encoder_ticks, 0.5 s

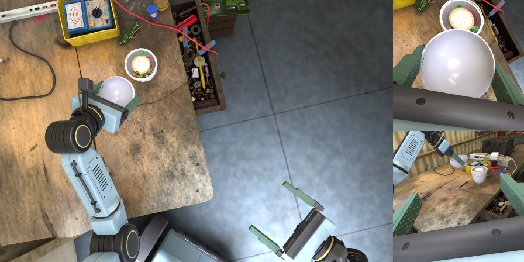R joints 25 9 -19 96 -87 66 -68, 461 25 263, 10 99 -4, 99 -9 13, 110. L joints 28 4 39 104 8 -93 150, 503 478 174, 66 8 -75, 14 -99 2, 86. Torso joints 309. Camera 454 202 1010, 9 7 -99, 53 -85 -1
2327,2152,1827,3139,1054,2800,1273,110,2361,2090,2494,3233,2138,992,3754,86,309

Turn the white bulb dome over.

2311,2036,1760,3030,983,2698,1144,110,2282,1956,2390,3407,2142,963,3739,76,309
